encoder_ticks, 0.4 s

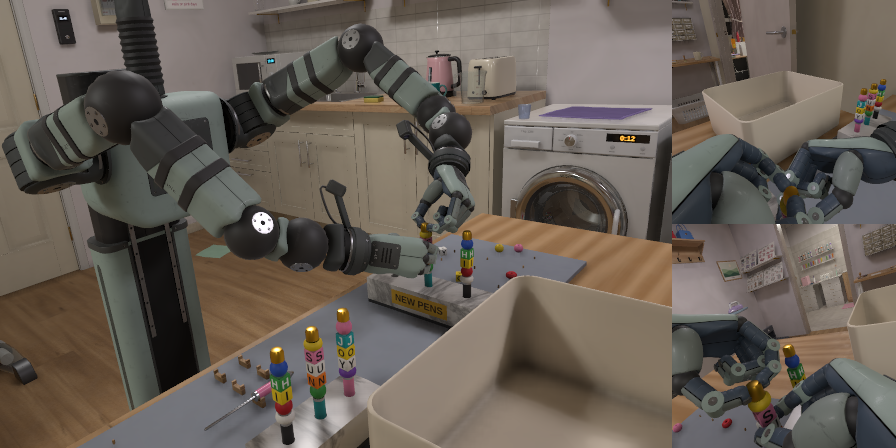R joints 112 -1 16 78 -40 14 29, 606 99 114, -9 92 -37, 99 10 0, 3, tips 14 26 104, 14 46 105, 6 38 52, -8 36 47. L joints 124 24 16 80 -30 -26 1, 604 99 143, -23 -67 -71, -95 32 0, 2, tips 17 -27 91, 16 -47 91, 5 -36 56, -8 -34 50. Torso joints 642. Base. Camera 1003 -509 410, -65 69 -32, 74 67 -8
3325,2035,2233,2933,1590,2206,2374,3,14,26,104,14,46,105,6,38,52,-8,36,47,3464,2317,2228,2957,1705,1757,2058,2,17,-27,91,16,-47,91,5,-36,56,-8,-34,50,642,0,0,2048

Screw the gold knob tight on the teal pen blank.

3323,2033,2235,2926,1591,2202,2376,0,19,66,80,22,11,80,5,38,52,-8,36,47,3301,2306,2345,2678,1591,1452,2048,0,18,-50,75,20,-26,76,6,-37,54,-8,-34,49,642,0,0,2048
